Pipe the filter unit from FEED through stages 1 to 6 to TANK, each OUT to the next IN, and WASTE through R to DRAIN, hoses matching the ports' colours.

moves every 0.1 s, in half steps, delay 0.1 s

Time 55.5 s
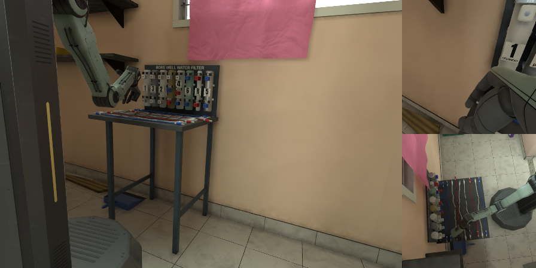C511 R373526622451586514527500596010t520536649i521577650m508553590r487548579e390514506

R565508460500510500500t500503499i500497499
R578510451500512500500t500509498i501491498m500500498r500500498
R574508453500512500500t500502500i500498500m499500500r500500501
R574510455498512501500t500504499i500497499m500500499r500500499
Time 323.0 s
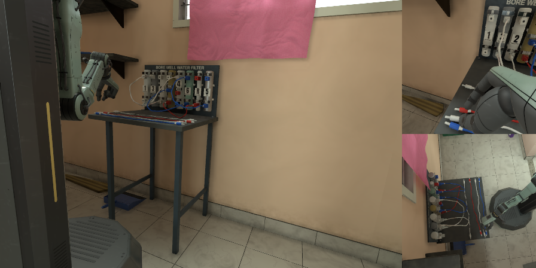C511 R362522555453586520540500592002t520540649i521572650m508552590r487548580e384524444

R500536500e501540502
R500532500e500540504
R500522500e499536510
R500510500e500520507
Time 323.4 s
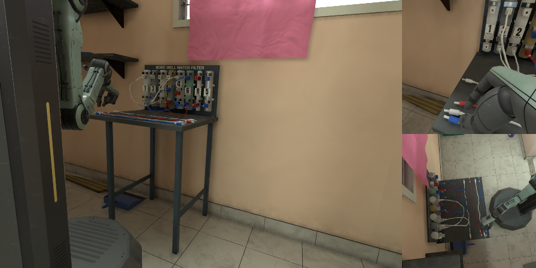C511 R362529555453586520540500592002t520540649i521572650m508552590r487548580e384533445

hold
hold
hold
hold
R494526501500502500500t500503500i500497500
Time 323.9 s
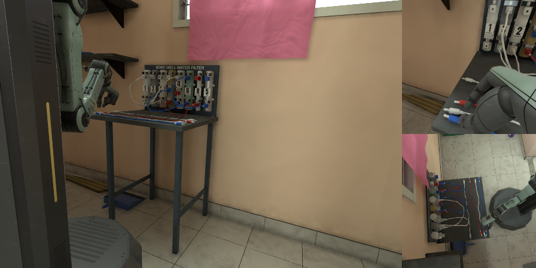C511 R362529555453586520540500592002t520540649i521572650m508552590r487548580e384533446

R490548503t500504499i500497499m500500499
R494548501500502500500t501514496i502487496m500500497r500500497
R497536499t500501500i500499500m500501500r500500501
R492522502t500507498i501493498m500500499r500500499
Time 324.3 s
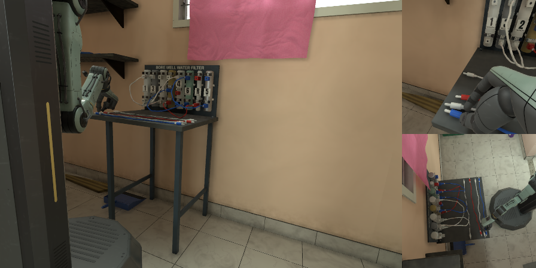C511 R361537556453586521541500591000t520548647i522564648m508552588r487548578e385533440

R482510506500498500500t499495502i499505502m500500502r500500502
R470504504500490500500t500501500i500499500m500500501r500501500
R458504499500482500500t500502499i500498499m500500499r500500499
R450506497500476500500t500504499m500500497r500500497
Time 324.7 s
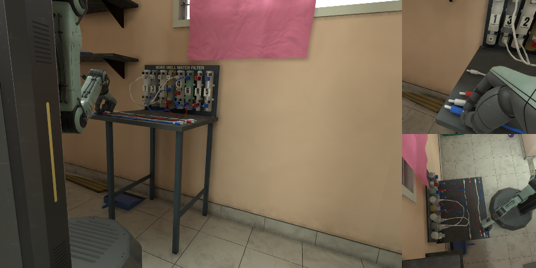C511 R356539556452586519536500593000t520546648i522567649m508553589r487549579e385533441

R447506496500474500500m500500496r500500497
R444504495498472501500m500500497r500501497
R446506494498472501500m500500498
R456508495500478500500
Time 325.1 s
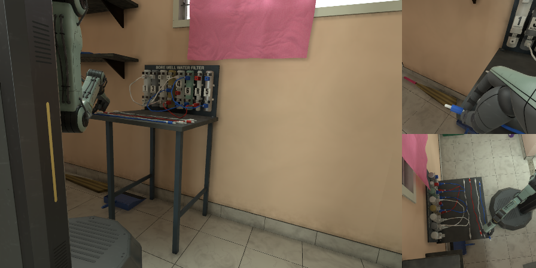C511 R344539555449586509518500598000t520547648i522567649m508553585r487549576e384533446

R468510497500484500500m500500499
R478508499500490500500i500498500r500500499
R487502501501494502500m500500499
R493498500501496502500t500495501i499504502m500500503r500499505
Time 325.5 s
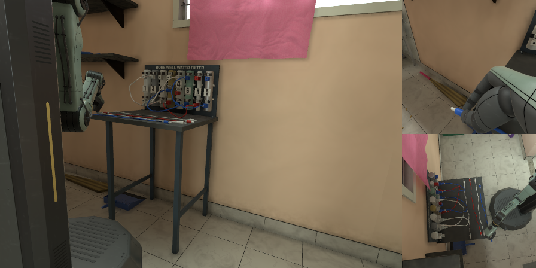C511 R338541555449586504507500600000t520548647i522565649m508553584r487549575e384533447

Rm500500503
Rm500500505
hold
hold
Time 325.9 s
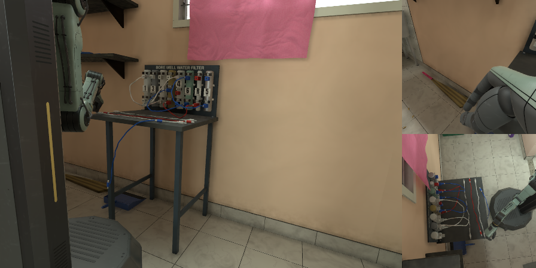C511 R337541555449586503506500600000t520544648i522568650m508553588r487548580e384533447

hold
hold
hold
hold
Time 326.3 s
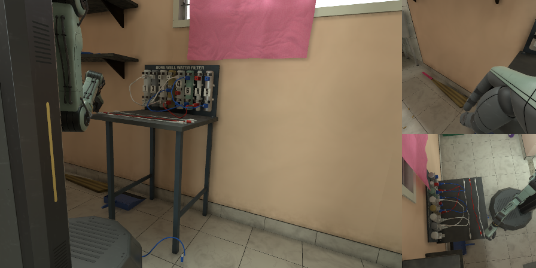C511 R337541555448586503506500600000t519544648i522569650m508553589r487548580e384533447

hold
hold
hold
R500498500t500496501i500504500
R500496500t500493501i499507500
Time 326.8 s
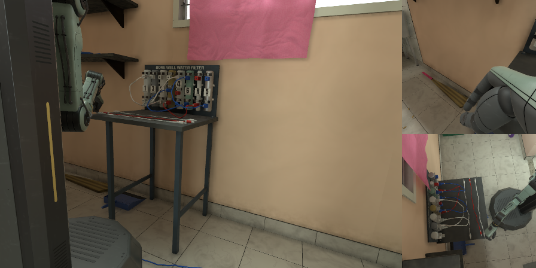C511 R337541554448586503506500600000t519543648i522569650m508553589r487548580e384533447

R501482502t500493500i499507500
R502466503i499505500
R509458511
R515456519
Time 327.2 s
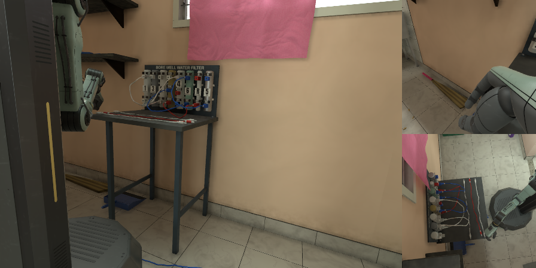C511 R338536555448586503506500600009t519536649i521576650m508553589r487548580e383533451

R519454526
R519458526
R513476518
R504492507
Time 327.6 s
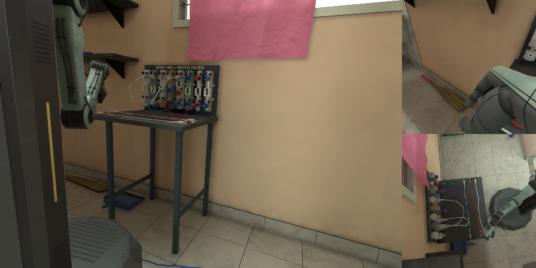C511 R342526560448586503506500600009t519536649i521577650m508553589r487548580e382532460

hold
hold
R527500487501502497500
R558498473503504494500
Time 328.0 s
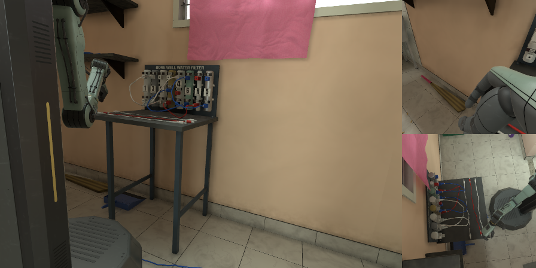C511 R342526560449586503506500600009t519536649i521577650m508553589r487548580e383532460

R586496464504508491500
R603496462505508488500
R611498468504508486500
R616498477502508487500
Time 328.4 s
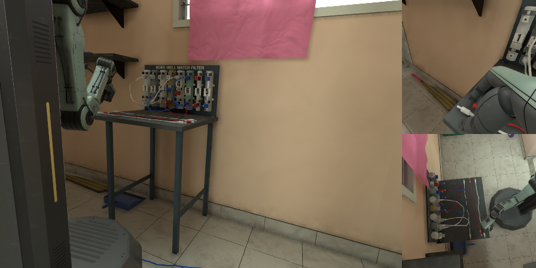C511 R362525553455589509511496599010t519536649i521577650m508553589r487548580e385533451

R617498483502508487500
R619498489502508487500
R618498488502508487500
R615498480501506486500
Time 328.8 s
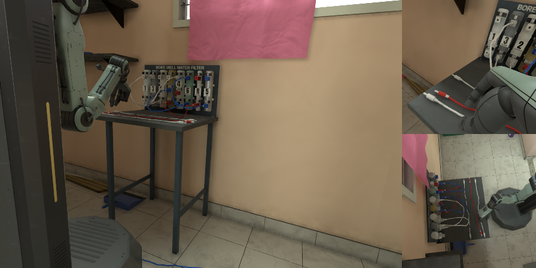C511 R388525549464592514517492598010t519536649i521577650m508553589r487548580e387533451

R613498467501506486500
R609496456501508486500
R606496448501508486500
R604496445500508484500
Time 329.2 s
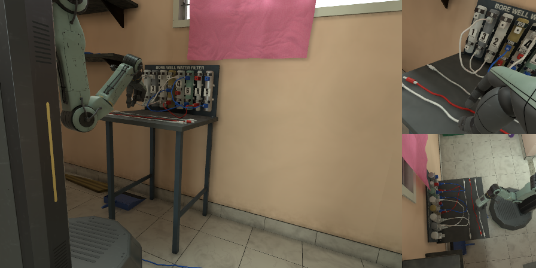C511 R413524541473595517521489597010t519536649i521577650m508553589r487548580e389533451

R602496441500508484500
R599496436498506485500
R597496432498506485500
R595496429498508485500
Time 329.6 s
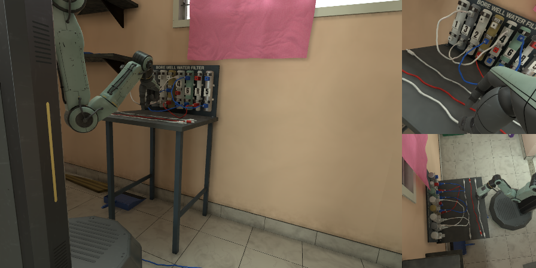C511 R435524528484597518525486596010t519536649i521577650m508553589r487548580e392533450

R590496423497508483500
R584496417495506484500
R575496410495506484500
R571496406495506484500
